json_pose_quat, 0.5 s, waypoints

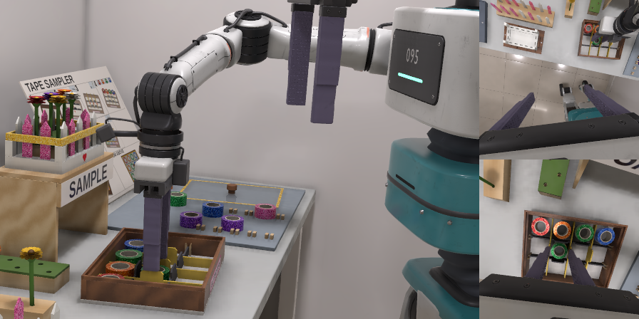R 512 -52 50, 0 0 -100, -24 -97 0, 47. L 345 188 336, 0 0 -100, 0 -100 0, 128. Camera 557 1064 458, -15 -97 -21, -99 14 6
{"right": {"position": [0.512, -0.052, 0.050], "rotation": [0.000, 0.993, -0.122, -0.001], "gripper": 0.047}, "left": {"position": [0.345, 0.188, 0.336], "rotation": [0.000, 1.000, 0.001, 0.000], "gripper": 0.128}}

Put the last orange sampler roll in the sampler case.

{"right": {"position": [0.509, -0.100, 0.081], "rotation": [0.000, 0.994, -0.109, -0.001]}}
